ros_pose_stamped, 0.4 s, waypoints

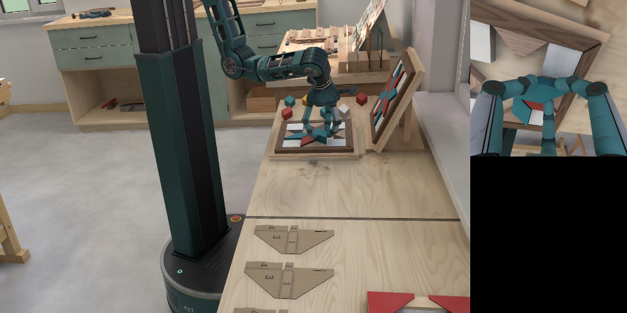R 420 31 60, 3 -4 -100, 14 -99 4, 35, tips 0 -28 152, 17 10 150, -26 15 152. Base. Camera 964 -1175 635, -53 73 -43, 83 55 -11
pose: {position: {x: 0.4201, y: 0.0305, z: 0.0602}, orientation: {x: 0.997, y: 0.071, z: 0.013, w: 0.020}}
gripper: {position: 0.0352}
thumb: {thumb_x: 0.0000, thumb_y: -0.0280, thumb_z: 0.1524}
index: {index_x: 0.0171, index_y: 0.0099, index_z: 0.1499}
middle: {middle_x: -0.0260, middle_y: 0.0150, middle_z: 0.1524}
base: {forward: 0.0000, left: 0.0000, turn_left: 0.000}

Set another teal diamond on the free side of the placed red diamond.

pose: {position: {x: 0.4197, y: 0.0288, z: 0.0525}, orientation: {x: 0.997, y: 0.071, z: -0.004, w: 0.002}}
gripper: {position: 0.0205}
thumb: {thumb_x: 0.0000, thumb_y: -0.0230, thumb_z: 0.1504}
index: {index_x: 0.0181, index_y: 0.0099, index_z: 0.1499}
middle: {middle_x: -0.0180, middle_y: 0.0110, middle_z: 0.1494}
base: {forward: 0.0002, left: 0.0000, turn_left: 0.000}
